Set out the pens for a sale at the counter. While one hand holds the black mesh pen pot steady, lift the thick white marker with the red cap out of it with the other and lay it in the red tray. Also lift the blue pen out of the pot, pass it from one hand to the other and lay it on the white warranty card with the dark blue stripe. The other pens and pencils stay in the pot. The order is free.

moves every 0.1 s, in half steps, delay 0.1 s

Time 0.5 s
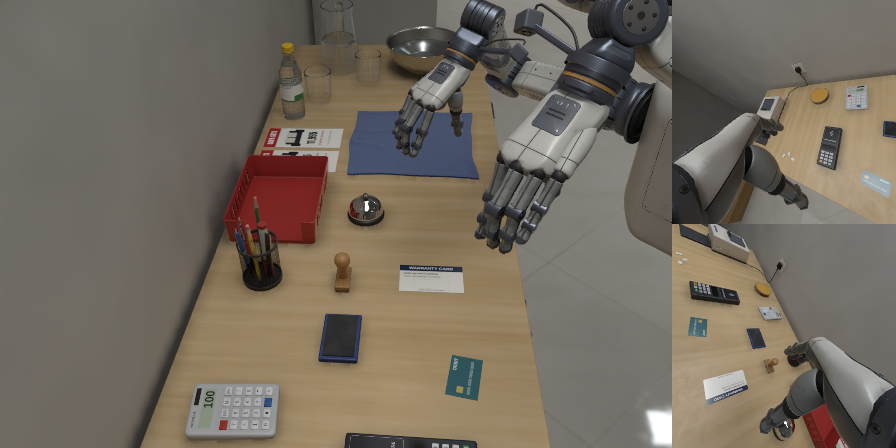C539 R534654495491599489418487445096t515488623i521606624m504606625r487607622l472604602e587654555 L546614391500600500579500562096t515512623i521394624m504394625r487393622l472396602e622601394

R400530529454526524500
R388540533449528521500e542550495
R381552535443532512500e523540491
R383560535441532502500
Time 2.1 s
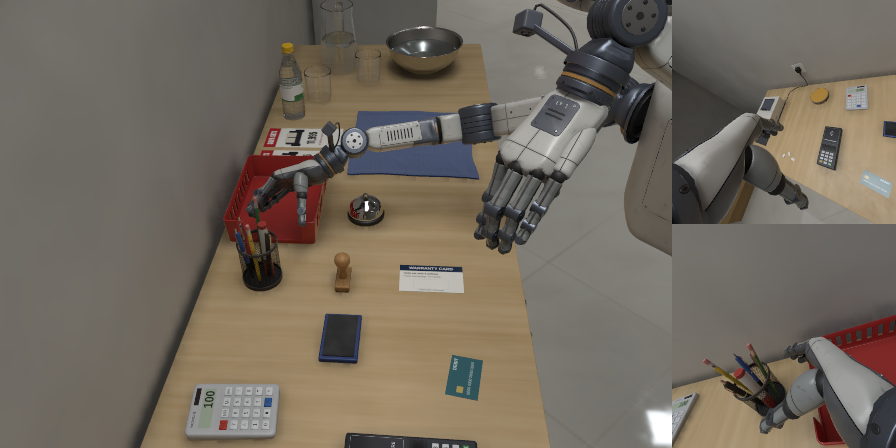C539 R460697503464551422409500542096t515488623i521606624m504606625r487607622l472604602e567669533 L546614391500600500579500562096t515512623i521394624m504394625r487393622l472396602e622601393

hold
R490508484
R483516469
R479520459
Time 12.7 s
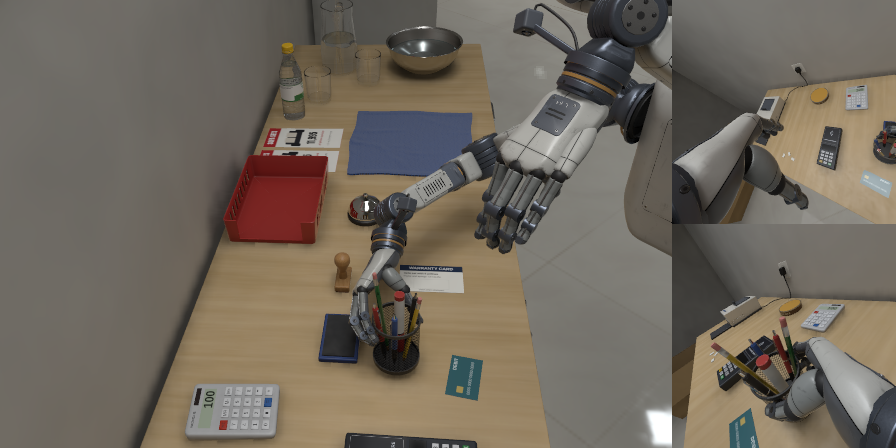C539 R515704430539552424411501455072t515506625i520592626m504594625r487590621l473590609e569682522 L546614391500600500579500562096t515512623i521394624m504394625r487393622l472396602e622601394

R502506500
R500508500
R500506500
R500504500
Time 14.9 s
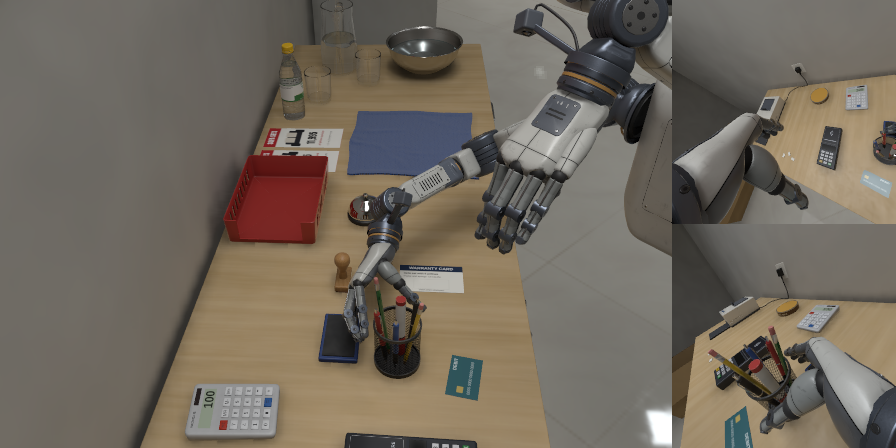C539 R512702438539552424411501455096t515488623i520604625m504606625r487607622l472605602e569678526 L546614391500600500579500562096t515512623i521394624m504394625r487393622l472396602e622601394

R471468557e493478518
R479476539
R491488518498498500500
Ri501502499
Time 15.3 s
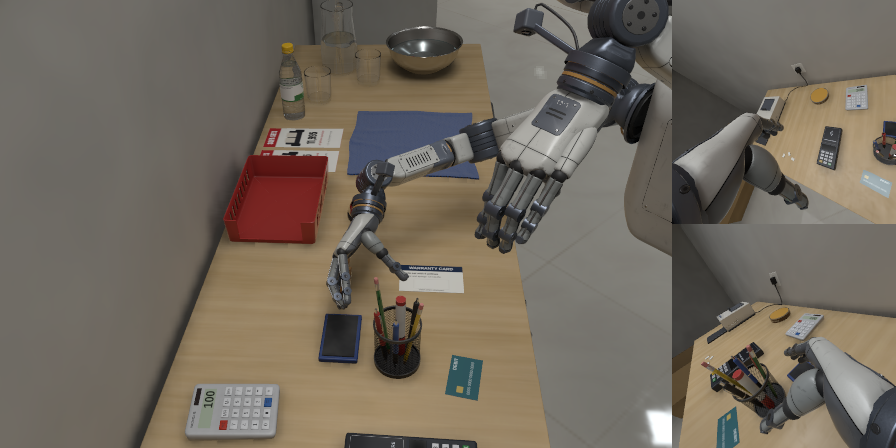C539 R506696448539552424411500455096t515488623i520604625m504606625r487607622l472605602e568675528 L546614391500600500579500562096t515512623i521394624m504394625r487393622l472396602e622601394

R500502498500500500500
hold
hold
R500500500i500504499m500499500
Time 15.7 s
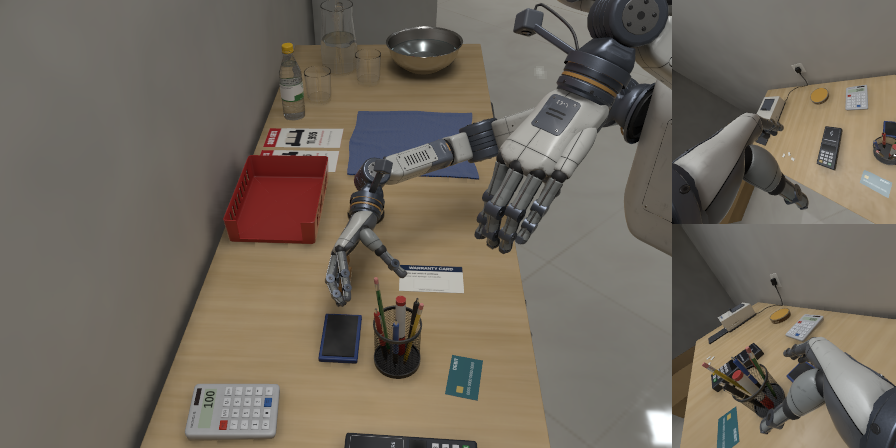C539 R506696448539551424411500454096t515488623i521601626m504606625r487607622l472605602e568675528 L546614391500600500579500562096t515512623i521394624m504394625r487393622l472396602e622601394

Ri498504498m500483499r500492501l500498501
Ri496504498m501456487r501462496l502480507
Ri495503499m502443463r502437471l506448499
Rm502458455r502445450l507437472
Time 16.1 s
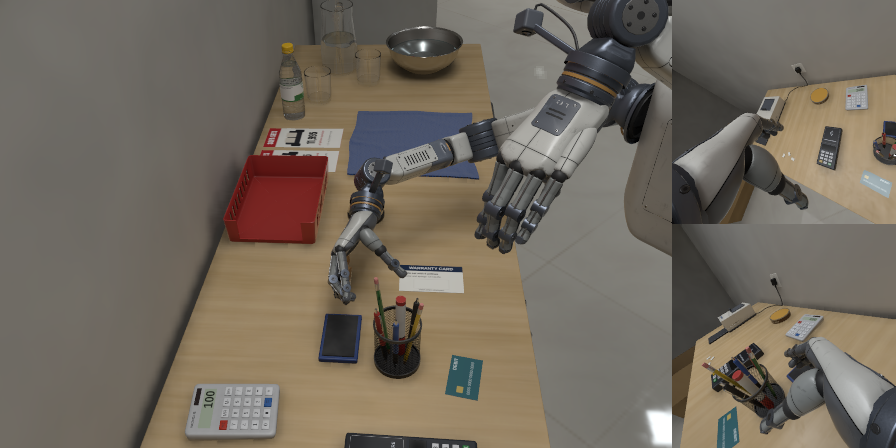C539 R506696448539551424411500454080t515488623i517602625m504563612r488568617l474582609e568675528 L546614391500600500579500562096t515512623i521394624m504394625r487393622l472396602e622601394

Ri498503499m502480467r502471453l505457453
Rm501495486r501495472l501486461
Rm500498493l500500483
Rm500500495r500501496l500500494
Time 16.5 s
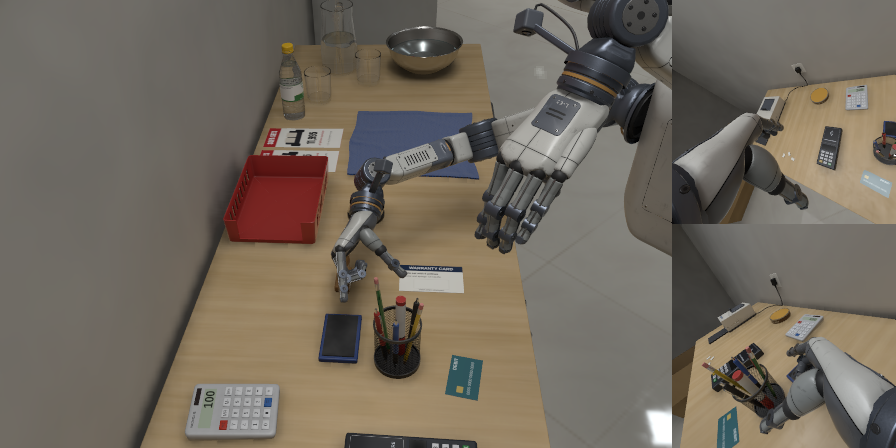C539 R506696448539551424411500454072t515488623i516606624m506543578r490540568l478539563e568675528 L546614391500600500579500562096t515512623i521394624m504394625r487393622l472396602e622601394

R502494500504498501500t500512502i499489502m500500496r500500498l501500496 L498512502505500503500
R504482501511496504500i499489502 L493536506511500506500
R506466501516492507500t500513501i499488501r500500499 L487562507519498510500
R509454502520488510500t500510500i500495499 L484584510526496517500
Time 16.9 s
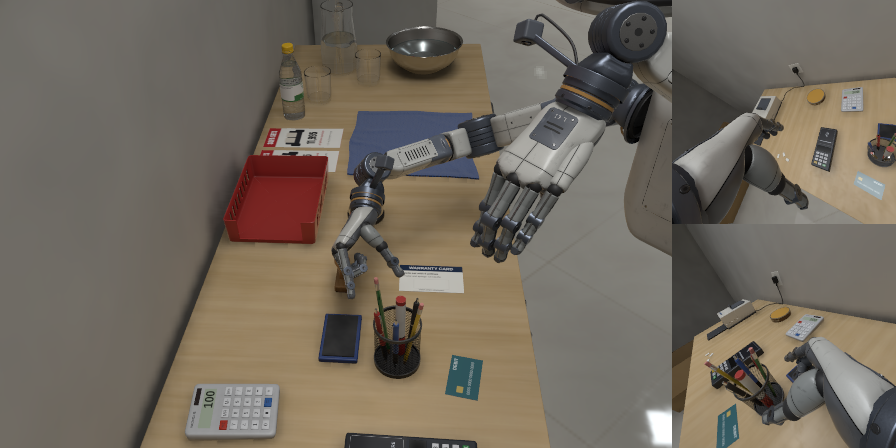C539 R507692448540558429413501452053t515500625i515592627m506544574r490540566l479539559e566672530 L544622392496600508578498562096t515512623i521394624m504394625r487393622l472396602e623607386

R511444504527484513500t500509499 L484600511533496524500
R513436503530482516500t500510500i500495499 L484612513538496527500e533596422
R515436501531480520500t500511500i500491500 L487618515539496529500
R516436499533478522500t500511500i500490500 L486624519539496531500
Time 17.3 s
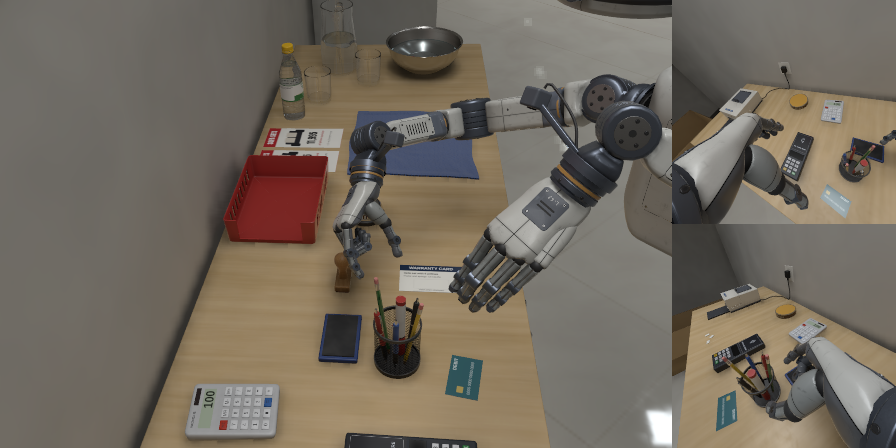C539 R510680450540576449419502441038t515511625i515585626m506544574r490540566l479539559e561662530 L540645397477591533577496564096t515512623i521394624m504394625r487393622l472396602e629627370

R515440495533478524500t500509500i500490500 L484624522537496533500
R516446490532480524500t500508500i500489500 L484622522537496533500
R520452488528480527500t500501499i500495499 L483622526536496534500e542614493
R521460483526480529500t501511498i501487498m500500498r500500498l500500498 L482624530534496534500
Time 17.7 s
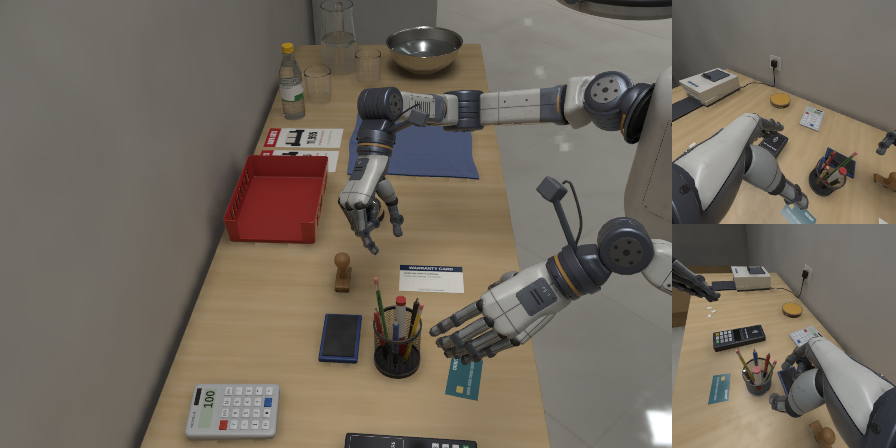C539 R513669449529592475429503430022t515521625i515573626m506543574r490540566l479539559e555655524 L536672403455570556576497565096t515512623i521394624m504394625r487393622l472396602e638653365

R520472478525482530500t500501499i500495499m500501500r500500499l500500501 L479616535529498531500
R517480476522484528500t501509499i501488498m500500498r500500498l500500499 L475608536526498527500
R516490476517486525500t500496501i500502501m500500501r500500501l500500501 L473588536519498521500
R512498479513490522500t500498501i500504501 L474564534511498512500
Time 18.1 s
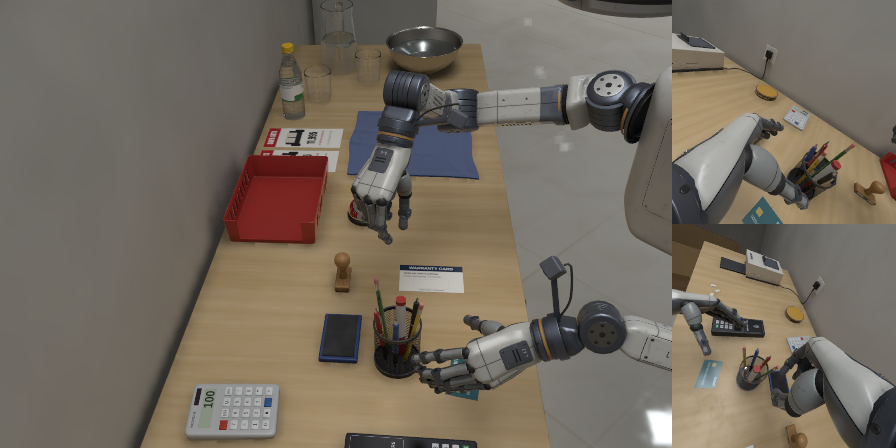C539 R517665445511599493437501422012t515527623i516564624m506544573r490540565l478539559e552652518 L531693412443547567576499565096t515512623i521394624m504394625r487393622l472396602e642675374

R509500484508494517500 L481540524506498507500
R504500491504498507500 L490518510503498504500
hold
hold
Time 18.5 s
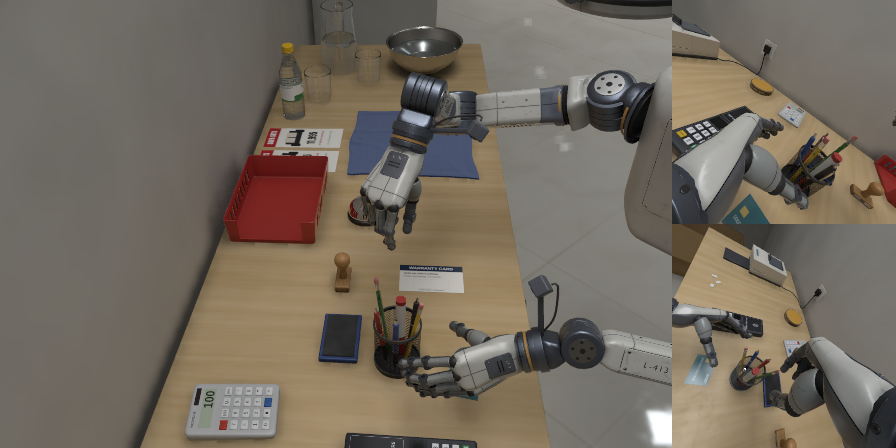C539 R517665443503600497439500421019t515523624i516570625m506544574r490540566l478539559e551652516 L528698415440543568575500566096t515512623i521394624m504394625r487393622l472396602e640680379

hold
R505508487504498511500 L489510517
R512518469511494522500 L480522531500502500500
R517534454512494530500 L473526538
R518544449511498534500 L471524537
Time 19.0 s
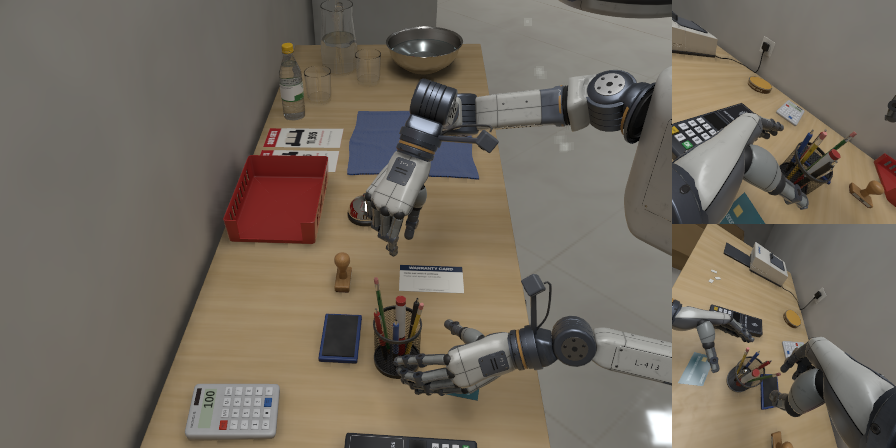C539 R519667439492600502441497419019t515523624i516570625m506544574r490540566l478539559e550654513 L525701419441543568576500565096t515512623i521394624m504394625r487393622l472396602e636682384

R516546458506500529500 L471524539e468504535
R508536472504500520500 L471522537500500498500e468502535
R505522485 L472520534e471502539
L477518529t500496501i500505501m500505500r500505500l500503502
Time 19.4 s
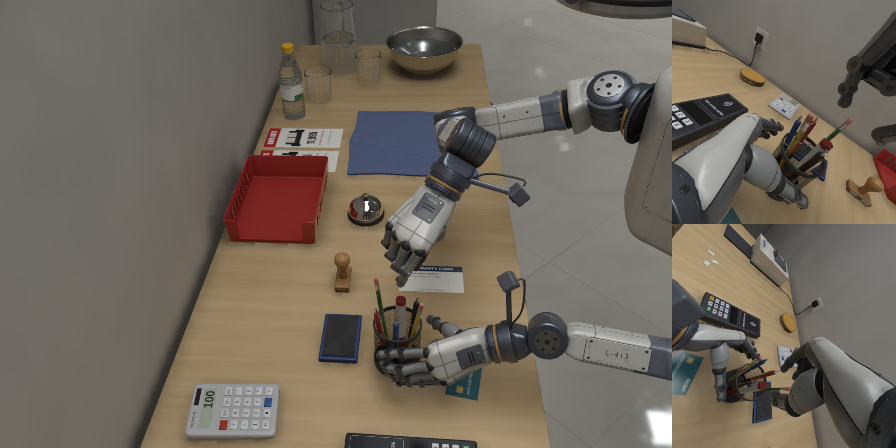C539 R521676431473596507443490418019t515523624i516570625m506544574r490540566l478539559e551658509 L519706428442543569576499565096t515512623i521394624m504394625r487393622l472396602e630683392

L487510517
Li500505501m500505500r500505500l500503502
Lt500495501m500500501r500503500l500503501
Lt500490502i500505501m500501500
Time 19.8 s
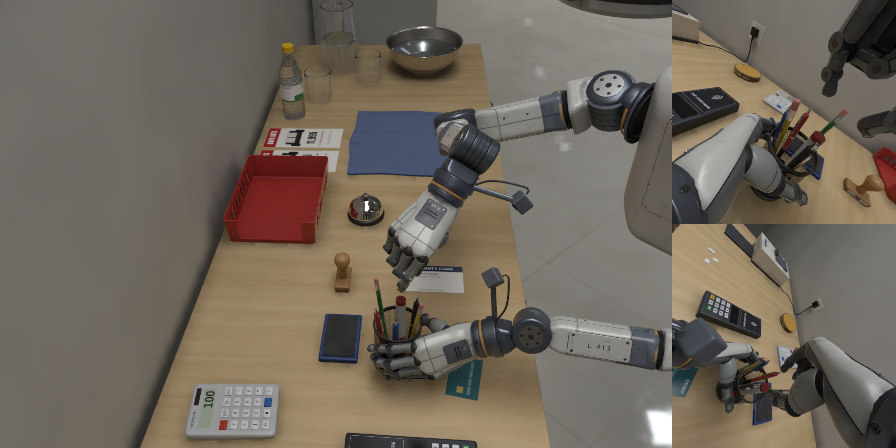C539 R521676430474596507443490418019t515523624i516570625m506544574r490540566l478539559e551658509 L516708431441543568576500565094t515508624i521400625m504399625r488399622l472399604e628683395

Lt500497501i500501500
Lt500494501i500503501m500503500r500502500l500501501
Lt500503500i500499500m500499500
Lt500494500i500503500m500501500
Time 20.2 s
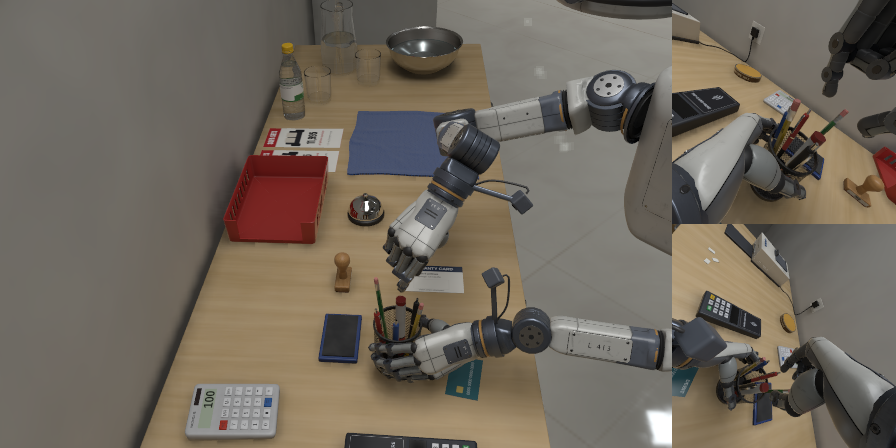C539 R521676431474596507443490418019t515523624i516570625m506544574r490540566l478539559e551658509 L516708431441543568576499565085t515501626i521403626m504400626r488401622l472401605e628683395

Lt500488501i500507501m500503500
Lt500481501i500509501m500505500
Lt500487501r500504500l500502501
Lt500493500i500506500r500505500l500504502
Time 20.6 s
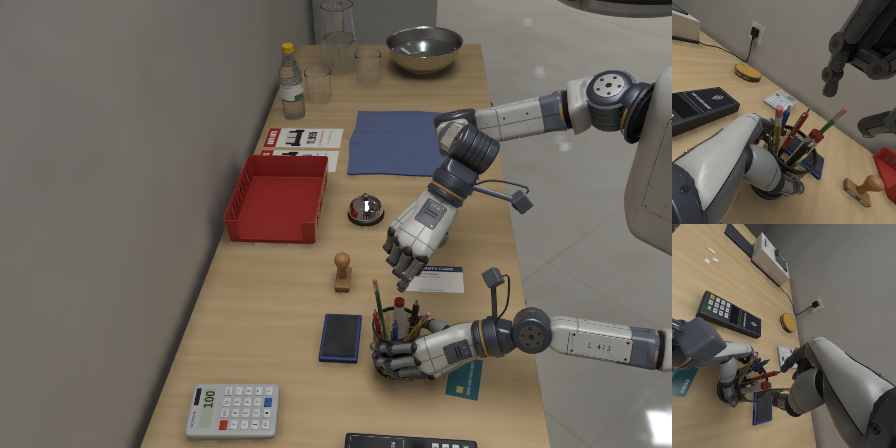C539 R521676431474596507443490418019t515523624i516570625m506544574r490540566l478539559e551658509 L516708431441543568576499565076t515495626i521405626m504403626r488402622l472402606e628683395

Lt500491500i500508501m500502500
Lt500489500i500508501m500503500
Lt500487500i500508501
Lt500485499i500510500m500503500r500502500l500501500
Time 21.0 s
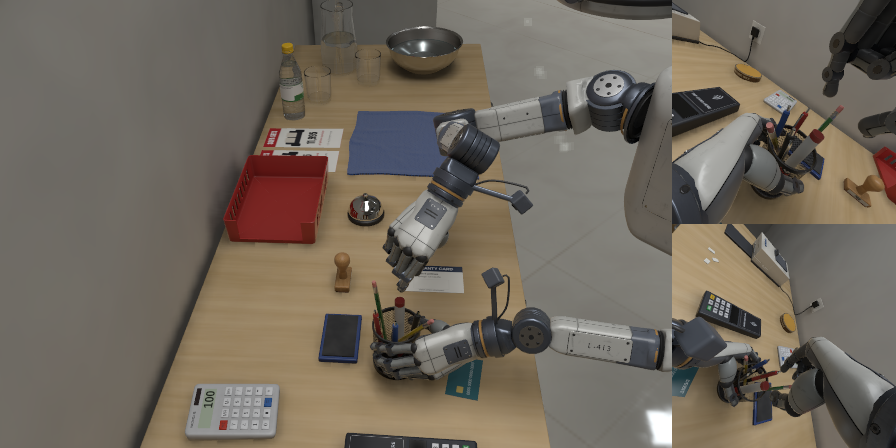C539 R521676431474596507443490418019t515523624i516570625m506544574r490540566l478539559e551658509 L516708431441543568576499565075t515495626i521406626m504404625r488406621l472406607e628683395

hold
Li500511500m500504500r500503500
Lt501483499i499512501m500506500l500501501
Lr500503500l500502501
